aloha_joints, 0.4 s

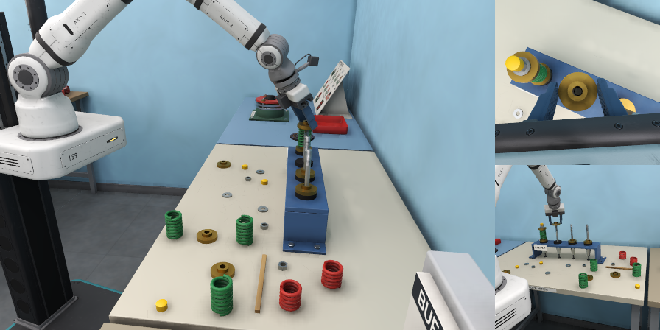R joints -18 44 84 28 26 134, 738 265 233, 39 34 -86, 66 -75 0, 51. Torso joints 591. Base. Camera 928 -724 507, -32 87 -38, 94 35 1
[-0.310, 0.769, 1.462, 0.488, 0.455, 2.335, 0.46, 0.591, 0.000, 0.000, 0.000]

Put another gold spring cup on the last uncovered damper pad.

[-0.309, 0.825, 1.475, 0.565, 0.395, 2.249, 0.33, 0.591, 0.000, 0.000, 0.000]
